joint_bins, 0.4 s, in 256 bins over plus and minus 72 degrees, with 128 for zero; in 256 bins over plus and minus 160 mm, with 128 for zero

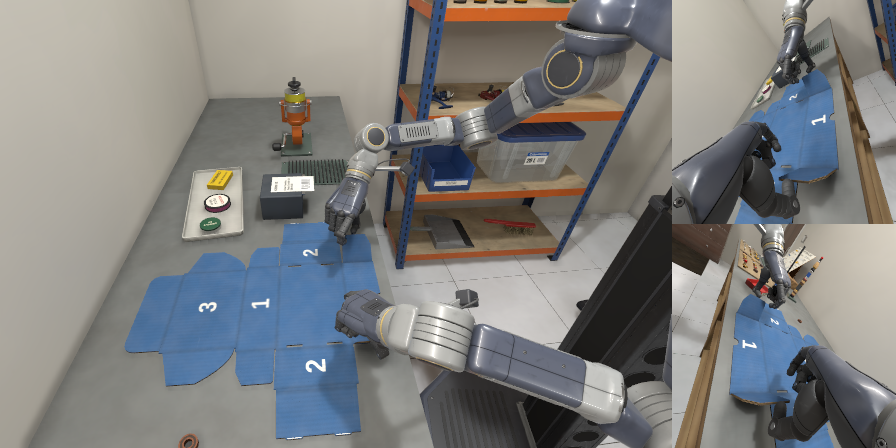R joints 58 46 -82 83 85 -59 -57, 493 -128 58, 8 19 -98, 36 91 21, 25, tips 16 20 105, 16 76 107, 6 43 74, -10 40 66, -21 39 60. L joints 71 20 -76 100 53 -68 -45, 458 123 58, 13 -16 -98, -60 77 -20, 26, tips 16 -18 106, 16 -76 107, 6 -43 75, -9 -40 66, -22 -39 60. Torso joints 609. Base. Camera 487 531 616, 4 -79 -61, -100 -6 1

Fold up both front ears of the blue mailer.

122 127 127 133 121 132 140 71 128 127 129 128 128 128 128 128 128 128 128 128 128 128 128 114 130 130 129 121 133 141 67 128 128 128 128 128 128 128 128 128 128 128 128 128 128 128 128 128 128 128
